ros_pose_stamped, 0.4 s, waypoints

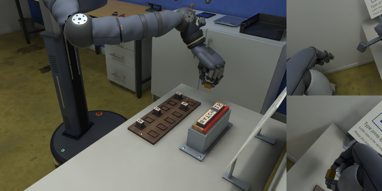R 676 -184 92, 0 0 -100, 98 -19 0, 8, tips 15 30 124, 15 62 125, 7 44 68, -10 40 59, -21 39 54. L 545 4 315, 0 0 -100, -100 0 0, 96, tips 15 12 123, 21 -106 124, 4 -106 125, -13 -107 122, -28 -104 102. Base. Camera 748 -896 481, -34 77 -54, 91 40 0
right_pose: {position: {x: 0.6756, y: -0.1840, z: 0.0919}, orientation: {x: 0.772, y: 0.636, z: 0.000, w: 0.001}}
right_gripper: {position: 0.0077}
right_thumb: {thumb_x: 0.0152, thumb_y: 0.0300, thumb_z: 0.1240}
right_index: {index_x: 0.0154, index_y: 0.0618, index_z: 0.1251}
right_middle: {middle_x: 0.0068, middle_y: 0.0436, middle_z: 0.0675}
right_ring: {ring_x: -0.0096, ring_y: 0.0398, ring_z: 0.0594}
right_little: {little_x: -0.0209, little_y: 0.0393, little_z: 0.0540}
left_pose: {position: {x: 0.5448, y: 0.0040, z: 0.3154}, orientation: {x: 0.708, y: -0.707, z: -0.001, w: 0.001}}
left_gripper: {position: 0.0960}
left_thumb: {thumb_x: 0.0151, thumb_y: 0.0120, thumb_z: 0.1231}
left_index: {index_x: 0.0211, index_y: -0.1057, index_z: 0.1242}
left_middle: {middle_x: 0.0040, middle_y: -0.1062, middle_z: 0.1253}
left_ring: {ring_x: -0.0125, ring_y: -0.1069, ring_z: 0.1216}
left_little: {little_x: -0.0281, little_y: -0.1044, little_z: 0.1022}
base: {forward: 0.0000, left: 0.0000, turn_left: 0.000}

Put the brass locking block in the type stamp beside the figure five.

right_pose: {position: {x: 0.7131, y: -0.2547, z: 0.1252}, orientation: {x: 0.798, y: 0.602, z: 0.000, w: 0.001}}
right_gripper: {position: 0.0000}
right_thumb: {thumb_x: 0.0162, thumb_y: 0.0435, thumb_z: 0.1201}
right_index: {index_x: 0.0174, index_y: 0.0490, index_z: 0.1208}
right_middle: {middle_x: 0.0069, middle_y: 0.0436, middle_z: 0.0635}
right_ring: {ring_x: -0.0097, ring_y: 0.0404, ring_z: 0.0577}
right_little: {little_x: -0.0211, little_y: 0.0402, little_z: 0.0522}
left_pose: {position: {x: 0.5448, y: 0.0038, z: 0.3152}, orientation: {x: 0.708, y: -0.707, z: -0.001, w: 0.000}}
base: {forward: 0.0008, left: 0.0000, turn_left: 0.000}
